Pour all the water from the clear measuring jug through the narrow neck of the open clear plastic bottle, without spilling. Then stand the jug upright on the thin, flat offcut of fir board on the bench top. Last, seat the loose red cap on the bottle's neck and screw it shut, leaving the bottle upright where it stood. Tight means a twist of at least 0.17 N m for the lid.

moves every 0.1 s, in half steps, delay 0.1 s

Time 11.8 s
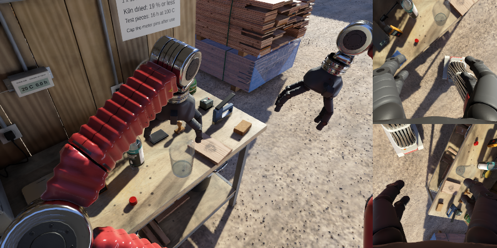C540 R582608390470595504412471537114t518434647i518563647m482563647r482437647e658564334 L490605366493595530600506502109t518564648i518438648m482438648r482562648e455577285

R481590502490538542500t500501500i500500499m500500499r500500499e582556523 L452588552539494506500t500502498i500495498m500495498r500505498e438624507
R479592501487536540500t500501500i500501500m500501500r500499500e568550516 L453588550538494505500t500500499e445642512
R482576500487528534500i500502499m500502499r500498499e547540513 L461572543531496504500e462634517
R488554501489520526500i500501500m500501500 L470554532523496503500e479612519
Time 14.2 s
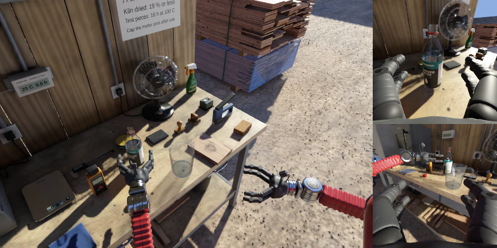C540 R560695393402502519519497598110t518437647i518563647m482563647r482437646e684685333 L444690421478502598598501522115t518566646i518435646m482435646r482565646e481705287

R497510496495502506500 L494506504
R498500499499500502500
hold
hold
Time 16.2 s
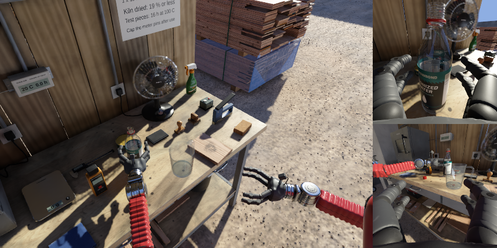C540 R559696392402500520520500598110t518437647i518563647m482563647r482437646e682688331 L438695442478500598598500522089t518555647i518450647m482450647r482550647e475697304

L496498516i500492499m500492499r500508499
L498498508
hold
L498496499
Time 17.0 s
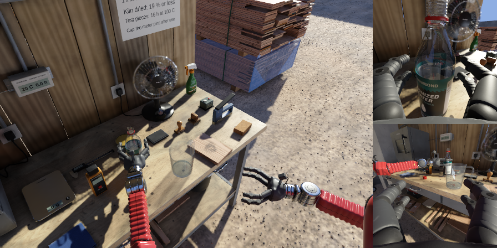C540 R559696392402500520520500598110t518437647i518563647m482563647r482437646e682688331 L437695445478500598598500522098t518557647i518443647m482443647r482557647e473694309

Lt500489500i500509500m500509500r500491500
Lt500490500i500511500m500511500r500489500
Li500511500m500511500r500489500
Lt500496500i500512500m500512500r500488500
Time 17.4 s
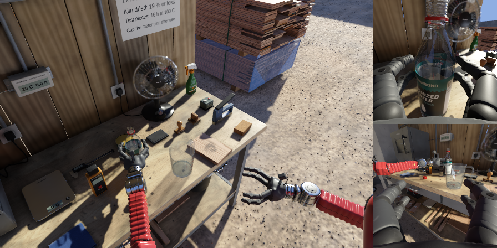C540 R559696392402500520520500598110t518437647i518563647m482563647r482437646e682688331 L437695445478500598598500522074t518545647i518455646m482455646r482545646e473694309

Lt500496500i500512500m500512500r500488500
Lt500504500i500504500m500504500r500495500
Lt500496500i500513499m500513499r500485499
Lt500488499i500522496m500522496r500475496
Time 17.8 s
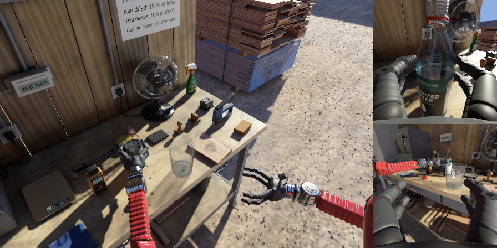C540 R559696392402500520520500598110t518437647i518563647m482563647r482437646e682688331 L437695445478500598598500522071t518546647i518459647m482459647r482544647e473694309

Lt500485499i500526495m500526495r500471495
hold
Lt500488499
hold
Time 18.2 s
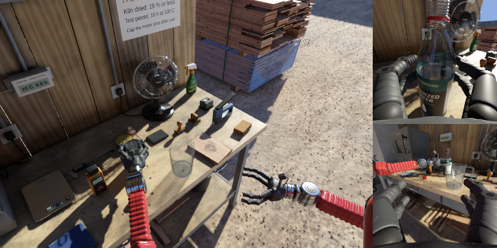C540 R559696392402500520520500598110t518437647i518563647m482563647r482437646e682688331 L437695445478500598598500522066t518543647i518461646m482461646r482542647e473694309

hold
R488504501t500504500i500497500m500497500r500504500 L501490498
R479510503i500494501m500494501r500507501 L502480496
R473512504t500518502i500475502m500475502r500526502e468518497 L505468489
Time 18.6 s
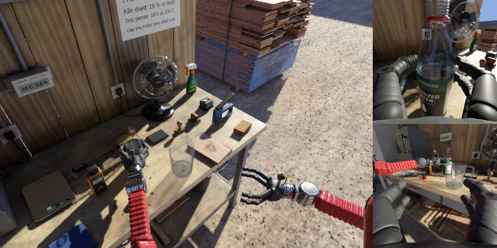C540 R558697393402500520520500598107t518439647i518562647m482562647r482439646e681688332 L438694445478500598598500522066t518543647i518461646m482461646r482542647e474694309

R473512504t500501500i500499500m500499500r500502500 L513458475502500501500
R477510502t500505500i500491500m500490500r500510500 L522454453
R484506501t500493498i500510498m500510498r500489498 L530454432
R491502500r500492499 L541462413501504498500
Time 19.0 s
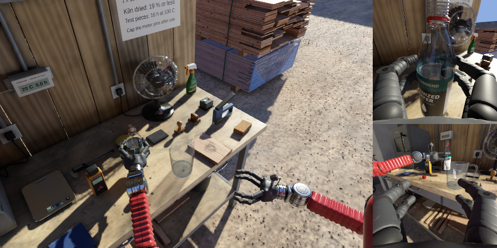C540 R552700394402500520520500598089t518446647i518551648m482551648r482451647e675691332 L441686438478500598598500522066t518543647i518461646m482461646r482542647e477699305

L551472403500508500500
L561480396502514501500
L564486398502520501500
L570492401501526498500
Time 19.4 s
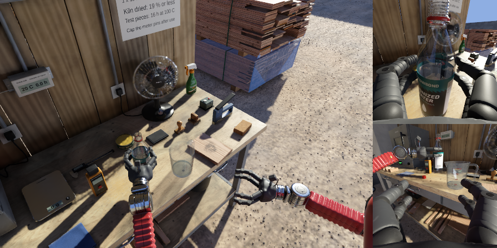C540 R552700394402500520520500598100t518442646i518558646m482558646r482442647e674692332 L455680414487500599599501513066t518543647i518461646m482461646r482542647e479704279

L575496408501530498500
L583498423502532501500
L594500433502536501500
L603502446500540500500
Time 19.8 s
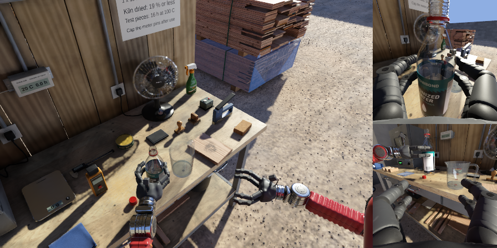C540 R552700394402500520520500598100t518442646i518558646m482558646r482442647e674692332 L470680398507500600600501493066t518543647i518461646m482461646r482542647e470695260

L608504458500544500500
L611506475500546500500
L609508492498544499500e425390574
L594508505499536497500e454432582
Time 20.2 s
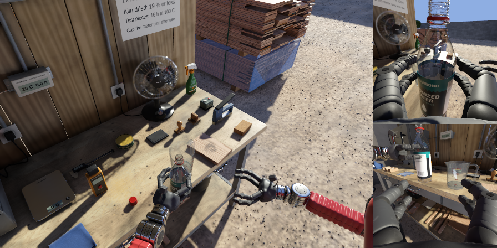C540 R552700394402500520520500598100t518442646i518558646m482558646r482442647e674692332 L498681390542500591591501458066t518543647i518461646m482461646r482542647e446662262

R498498499 L577506512501528498500
R496496500 L568504516500526500500
R491498500 L561504517499524502500
R487498503 L550504516499520502500
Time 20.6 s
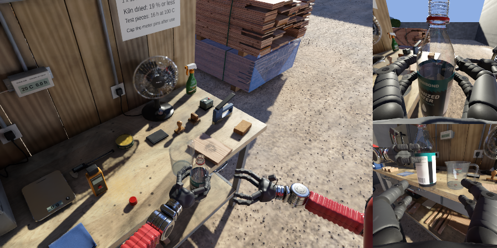C540 R551700394402500520520500598100t518442646i518558646m482558646r482442647e673692332 L513683393557499582582500443066t518543647i518461646m482461646r482542647e442656275

R484496501 L546502514500518500500
R483496503 L545502513500518500500
R470498505 L546504512499516502500
R453498510 L543502513499516502500
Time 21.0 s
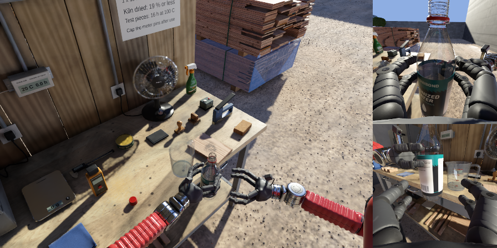C540 R547700395402500520520500598100t518442646i518558646m482558646r482442647e670692333 L524684396568499573573500432066t518543647i518461646m482461646r482542647e442655287

R444498510 L530500508
R444498510 L512498504500504500500
R456498507
R466496505
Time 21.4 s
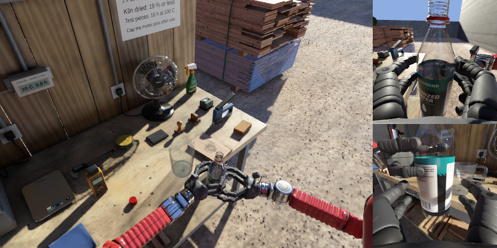C540 R535700397402500520520500598100t518442646i518558646m482558646r482442647e660692336 L529685398572500569569500428066t518543647i518461646m482461646r482542647e443657293

R478496504
R487496503
R496498500
hold
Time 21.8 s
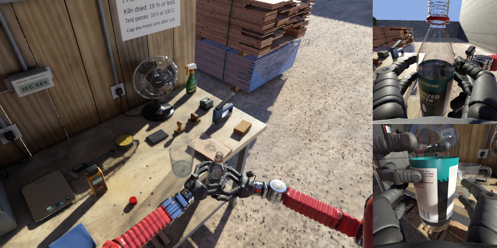C540 R531700399402500520520500598100t518442646i518558646m482558646r482442647e654692337 L529685398572500569569500428066t518543647i518461646m482461646r482542647e443657293

hold
Rt500508501i500497500m500497500r500503500
Rt500511501i500493500m500493500r500506500
Rt500513500i500490500m500490500r500509500
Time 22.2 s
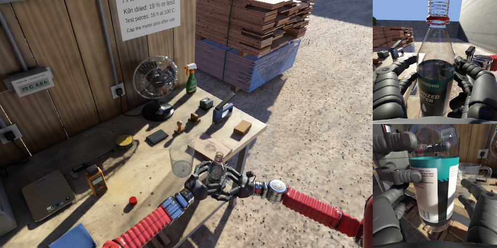C540 R531700398402500520520500598091t518448647i518555646m482555646r482444647e654692337 L529685398572500569569500428066t518543647i518461646m482461646r482542647e443657293

Ri500489500m500489500r500511500
Ri500488500m500488500r500512500
Rt500502500i500488500m500488500r500512500
Rt500503500i500488500m500488500r500512500
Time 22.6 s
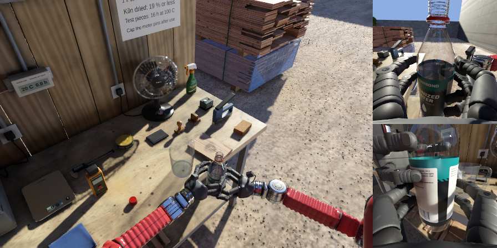C540 R531700398402500520520500598072t518456646i518544646m482544646r482456647e654692337 L529685398572500569569500428066t518543647i518461646m482461646r482542647e443657293

Rt500506500i500501500m500501500r500500499
Rt500500501i500493499m500493499r500508499
Rt500507500i500482498m500482498r500519498
Rt500513498i500471494m500471494r500528495
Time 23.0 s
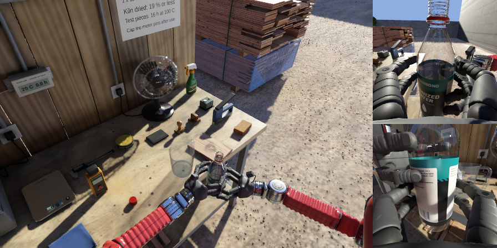C540 R531700398402500520520500598070t518457647i518542646m482542646r482458646e654692337 L529685398572500569569500428066t518543647i518461646m482461646r482542647e443657293

Rt500514498i500473495m500473495
Rr500528495
Ri500476495
hold
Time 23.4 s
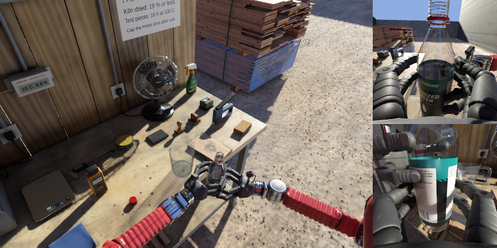C540 R531700399402500520520500598066t518458647i518539646m482539646r482458646e654692337 L529685398572500569569500428066t518543647i518462646m482461646r482543647e443657293

hold
Lt500493499i500514498m500514498r500483498
Lt500499500i500502500m500502500r500497500
Lt500501500i500499500m500499500r500501500
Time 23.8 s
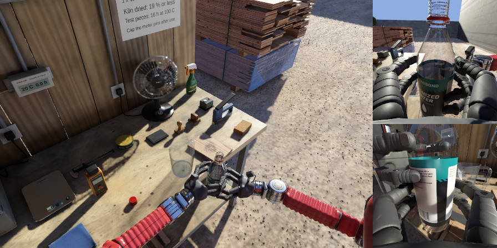C540 R531700399402500520520500598065t518458647i518539646m482539646r482459646e654692337 L529685398572500569569500428068t518544647i518461647m482460647r482544647e443657293

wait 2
Lt500501500i500499500m500499500r500500501
Lt500503500i500496500m500496500r500503500
Lt500508500i500489500m500489500r500507500
Lt500511500i500487500m500486500r500510500
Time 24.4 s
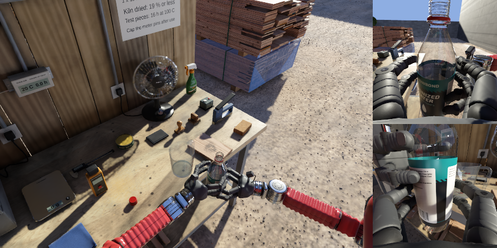C540 R531700398402500520520500598065t518458647i518539646m482539646r482458646e654692337 L529685398572500569569501428074t518548647i518458647m482457647r482547647e443657293

Lt500510500i500487500m500487500r500510500
Lt500505500r500506500
Lt500501500
Lt500499500m500499500
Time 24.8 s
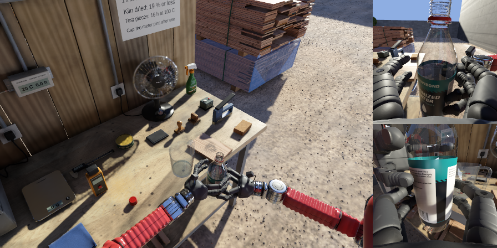C540 R531700398402500520520500598065t518458647i518539646m482539646r482458646e654692337 L529685398572500569569500428098t518557647i518443647m482443647r482557647e443657293

hold
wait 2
L495498493t500501500i500499500m500499500r500501500
L488498487t500505500i500495500m500495500r500505500
R503496499 L478498478t500508500i500492500m500492500r500508500
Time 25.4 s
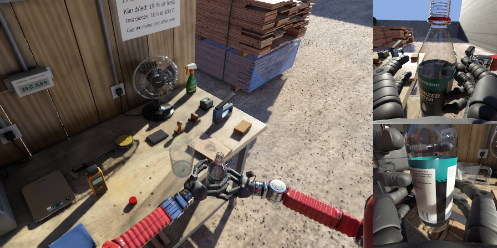C540 R531700398402500520520500598065t518458647i518539646m482539646r482458646e654692337 L528685397572500569569500428099t518557647i518443647m482443647r482557647e443656292

R507496499 L469496469t500510500i500489500m500489500r500510500
R524496501500502500500 L462498461t500511500i500489500m500489500r500511500
R542496505e537496498 L460496460t500508500i500490500m500490500r500510500
R564496510500504500500e555494494 L465496467500494500500t500506500
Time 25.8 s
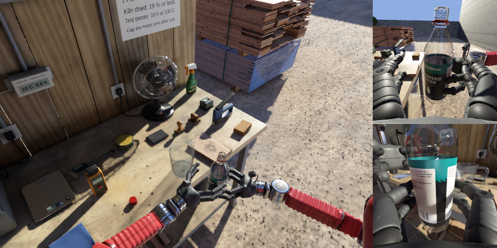C540 R536700399402500521521500598065t518458647i518539646m482539646r482458646e659691337 L519685389572500569569500428126t518571647i518428647m482428647r482572647e439642289

R580494511500504500500 L472496479497486501500i500498500m500498500r500502500
R590496512500504500500 L481498493496478500500
R594494513500504500500 L491498504493470501500
R589496511499504502500 L498500513491466500500
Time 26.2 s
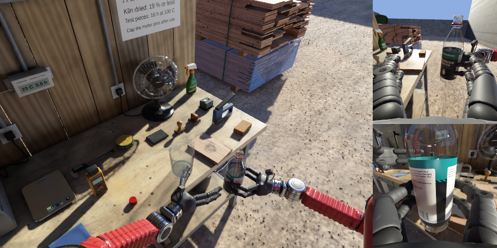C540 R556700402403501525525500597065t518458647i518539646m482539646r482458646e673691333 L515685388560503580580498440126t518574647i518426647m482426647r482574647e438632290

R580494511499504502500 L503500517490466502500
R573496510500504500500 L502500519492468503500
R572496509500504500500 L502500519493468501500
R572496509500504500500 L504500520493466501500e510572494
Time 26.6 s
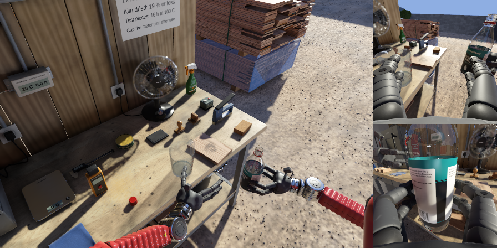C540 R573699405404500528528501596065t518458647i518539646m482539646r482458646e684690328 L515685392538509592592496462126t518574647i518426647m482426647r482574647e439642288

R569494510 L504500522492462503500e518584504
R563496509500502500500 L505500525490458502500e526592520
R544496506 L507504521491464500500e525566539
R519496503500502500500 L506502514495476502500e515524550
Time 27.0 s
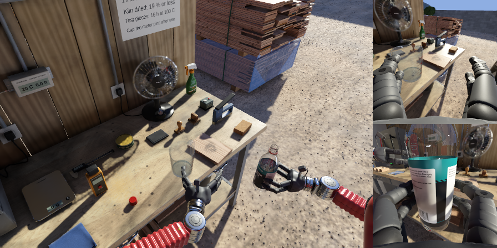C540 R585699407404501529529501596065t518458647i518539646m482539646r482458646e690689325 L515686397514514598599494487126t518574647i518426647m482426647r482574647e443656290

R508496502 L501500512496480503500e512502553
R506498501 L499500511496480500500e512498555
R506498501 L503498513496478500500e517502560
R503498499 L505498516496474500500e525506571
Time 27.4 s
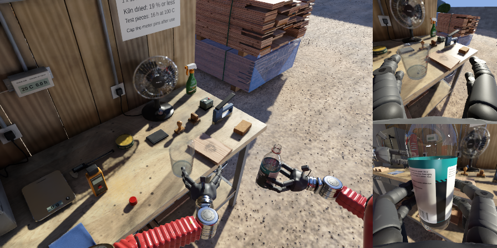C540 R588699408405501530530501595065t518458647i518539646m482539646r482458646e692689324 L515687400495518598600495506126t518574647i518426647m482426647r482574647e447659305

L504498520496472500500e534508575
L504500522496466500500e544516582
L505500525495460502500e558524589
L506498528495456502500e568526588
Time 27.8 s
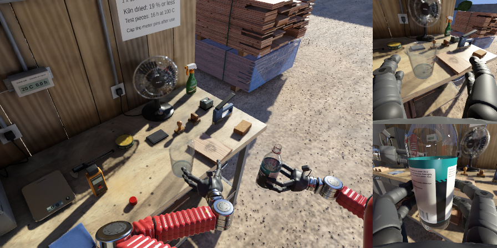C540 R587699407405501530530501595065t518458647i518539646m482539646r482458646e692689324 L515687405474521594596496527126t518574647i518426647m482426647r482574647e453661318

L505500530495456502500e575524582
L506500528496458503500e574524571
L504500522496462503500e567522554
L503498517497472501500e551516537
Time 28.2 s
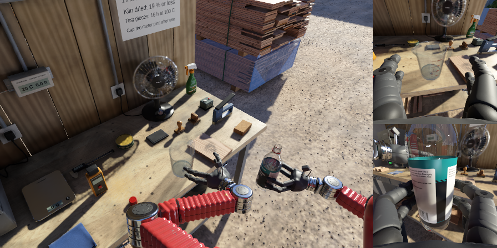C540 R588699408405501530530501595065t518458647i518539646m482539646r482458646e692689324 L516688411443523579581499559126t518574647i518426647m482426647r482574647e472668338

L504496511498480499500e535510524
L500498504498490499500e521506513
L500498500500496500500
hold
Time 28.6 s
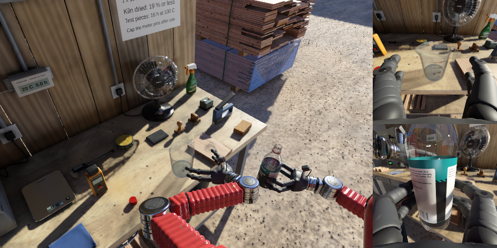C540 R588699408405501530530501595065t518458647i518539646m482539646r482458646e692689324 L516688413436525572575500566126t518574647i518426647m482426647r482574647e477669342

hold
hold
L496506503504500502500
L492516507506500505500
L488530514509498509500
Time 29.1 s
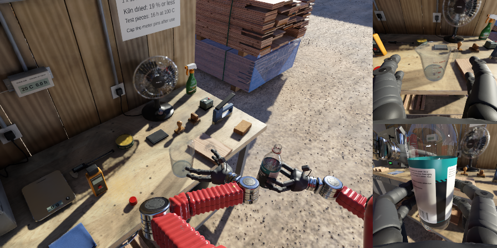C540 R588699408405501530530501595065t518458647i518539646m482539646r482458646e692689324 L515689414435522573575499567126t518574647i518426647m482426647r482574647e477670341

L484544519513498511500
L479554523513498513500
L475558528515498514500
L471552535513498513500
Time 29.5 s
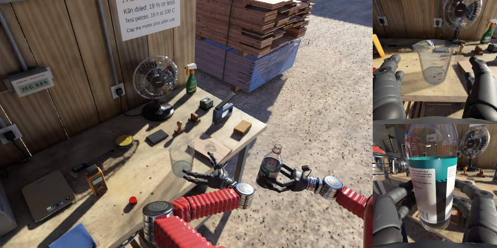C540 R588699408405501530530501595065t518458647i518539646m482539646r482458646e692689324 L512698418433512573574500568126t518574647i518426647m482426647r482574647e479673341

L469540536511498510500
L463528538506500505500
L460514540
L460504540502500501500
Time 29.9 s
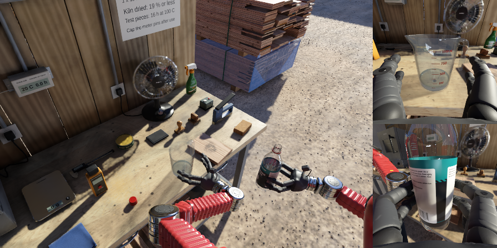C540 R588699408405501530530501595065t518458647i518539646m482539646r482458646e692689324 L505708426431500572572500569126t518574647i518426647m482426647r482574647e482676341

L464502536
L472500529
L479498521
L487498512
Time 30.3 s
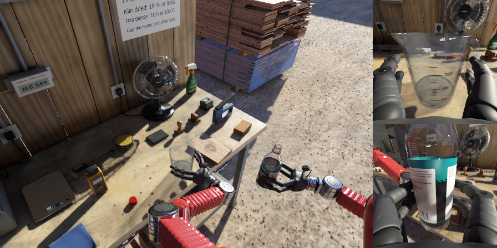C540 R588699408405501530530501595065t518458647i518539646m482539646r482458646e692689324 L497709434431499572572500569126t518574647i518426647m482426647r482574647e482675342

L492496507
hold
L498496499
hold
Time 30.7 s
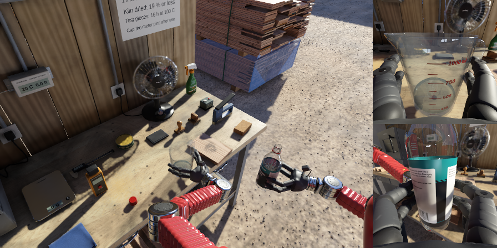C540 R588699408405501530530501595065t518458647i518539646m482539646r482458646e692689324 L495709437431499572572500569126t518574647i518426647m482426647r482574647e482675342

hold
Lt500498500i500502500m500502500r500499500
Lt500495500i500501500m500505500r500495500
Lt500491500m500508500r500492500
Lt500490499m500510499r500490499
Lt500490499m500510499r500490499
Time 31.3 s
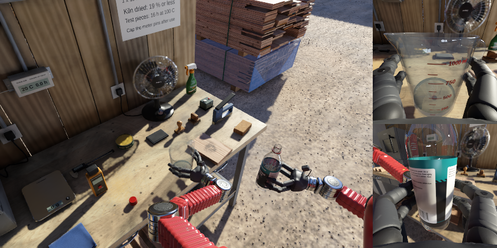C540 R588699408405501530530501595065t518458647i518539646m482539646r482458646e692689324 L495709436431499572572500569125t518567647i518427646m482433647r482567647e482675342

Lt500493500m500506500r500490499
Lt500504501m500497501r500490500
Lt500498503i500511504m500512503r500492502
Lt500491503i500523506m500524503r500481503
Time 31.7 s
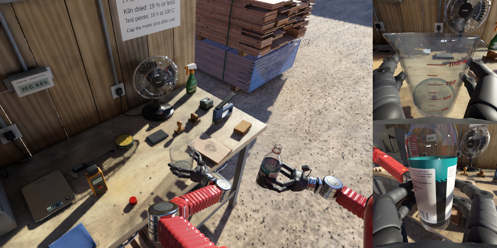C540 R588699408405501530530501595065t518458647i518539646m482539646r482458646e692689324 L495709437431499572572500569122t518565647i518426646m482435647r482559646e482675342

Lt500482502i500533506m500535501r500472501
Lt500482502i500527505m500530501r500470501
Li500523505r500469501
Li500522504
hold
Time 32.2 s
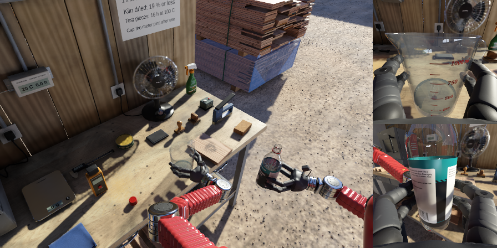C540 R588699408405501530530501595065t518458647i518539646m482539646r482458646e692689324 L495709436431499572572500569114t518563648i518433648m482440647r482560647e482675342

hold
L498490499
L499480497
L502464496500502500500
L504454493501504498500
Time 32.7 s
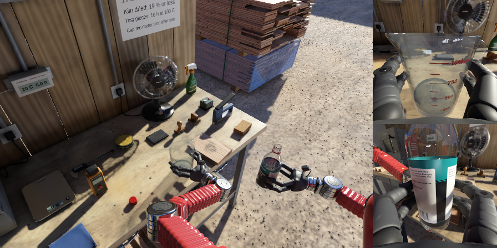C540 R587699408405501530530501595065t518458647i518539646m482539646r482458646e692689324 L495707436431500573573500569114t518563648i518433648m482440647r482560647e481674342

L508448484501510498500
L515450474503518499500
L521454462504528497500
L527462451504536496500
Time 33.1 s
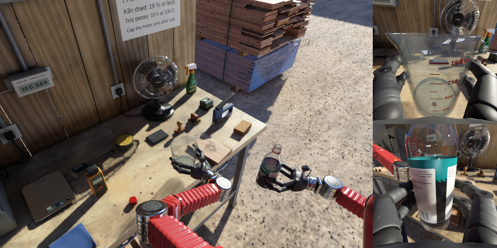C540 R588699408405501530530501595065t518458647i518539646m482539646r482458646e692689324 L499696431442500582582498558114t518563648i518433648m482440647r482560647e471668337

L530468444504540496500
L534470441504540496500
L534468441504542496500
L536470442504544496500
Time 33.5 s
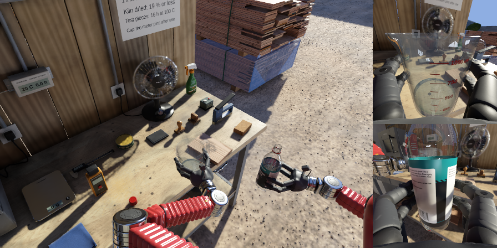C540 R587699408405501530530501595065t518458647i518539646m482539646r482458646e691689324 L506690421466499594594494534114t518563648i518433648m482440647r482560647e461663329

L536472442504542493500
L539472441502542492500
R502496501502500501500 L539472444503542490500
R503496504504500500500 L541474445501542489500
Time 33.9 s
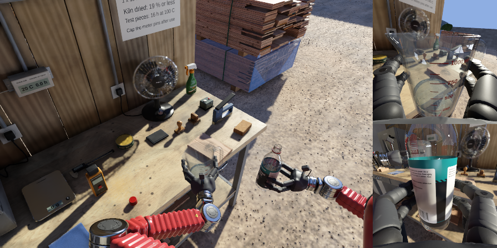C540 R588699408405500530530501595065t518458647i518539646m482539646r482458646e691689324 L515684409497498600599488502114t518563648i518433648m482440647r482560647e450655317

R503496504512500499500 L543476445499542488500i500521505
R505494507516500499500 L545474446498542486500
R507494513520500501500 L547474445498542486500
R505492516524500501500 L545474446500540487500
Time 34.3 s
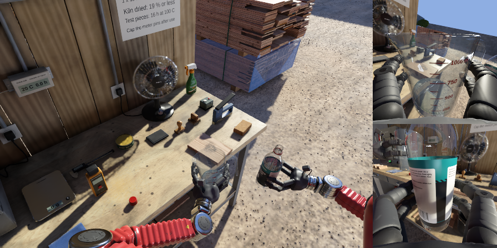C540 R589698410405497530530490595065t518458647i518539646m482539646r482458646e689691323 L527679395532497595592477468115t518563648i518433648m482440647r482560647e443645303

R505494516525500499500 L544476448498540486500
R507492517525500499500 L547476447498542486500
R508492515524500501500 L548474448497542487500
R506492514524500501500 L547474452497542487500
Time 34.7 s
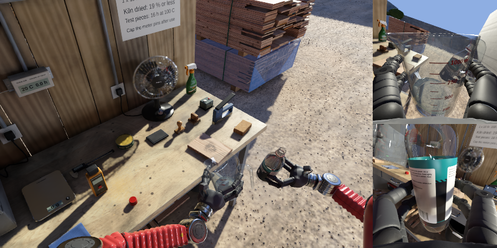C540 R590697413404492529530474592065t518458647i518539646m482539646r482458646e685693324 L537674384556494582578469445115t518563648i518432648m482440647r482560647e441642298

R505494516525500499500 L549476455496540487500
R507492517525500499500 L555478461490540488500
R507492517524500501500 L563476464487540489500
R505492516524500501500 L564476467487540489500
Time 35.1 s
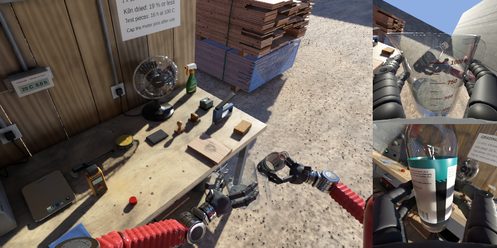C540 R591696417404487526529457585065t518458647i518539646m482539646r482458646e680694326 L549670375578493562554459427115t518563648i518432648m482439647r482560647e440640297

R507492517525500499500 L564478470485540490500e512506542
R507492517525500499500 L566480471484540492500
R506492514522500500500 L568478471484540492500
R506494514521500499500 L569480470482540491500
